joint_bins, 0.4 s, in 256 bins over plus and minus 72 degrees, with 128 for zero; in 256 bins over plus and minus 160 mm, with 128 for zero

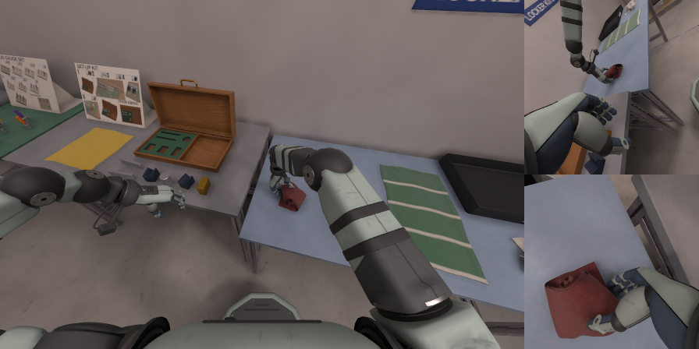R joints 104 -16 9 55 14 -50 -79, 566 -99 842, -5 -66 -75, 5 75 -66, 60, tips 13 3 105, 18 76 106, 3 76 106, -13 75 104. L joints 166 80 21 126 52 -22 -99, 384 273 997, 0 -1 -100, -50 86 -1, 42, tips 13 -12 104, 18 -67 105, 3 -67 106, -11 -67 102. Torso joints 739. Base. Head 0 50. Camera 132 2 1468, 64 0 -77, 0 -100 0

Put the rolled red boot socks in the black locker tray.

134 133 134 135 124 131 128 223 128 131 129 128 127 128 128 128 128 129 132 127 128 128 128 128 128 128 128 134 128 128 128 128 128 128 128 128 128 128 128 128 128 128 128 128 128 128
